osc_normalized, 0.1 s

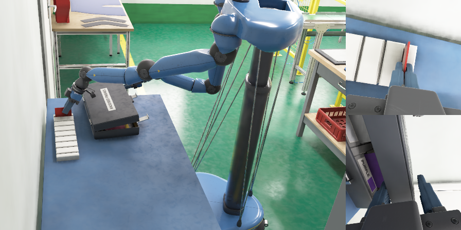R 611 -139 101, 88 42 -21, 19 9 98, 52. L 813 153 57, 45 20 -87, 40 -92 -1, 6. Base. Camera 139 1868 1102, 7 -86 -50, -99 -12 8

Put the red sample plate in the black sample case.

[0.000, 0.000, 0.000, 0.000, 0.000, 0.000, -0.10, 0.000, 0.000, 0.025, 0.000, 0.000, 0.000, 0.93, 0.000, 0.000, 0.000]
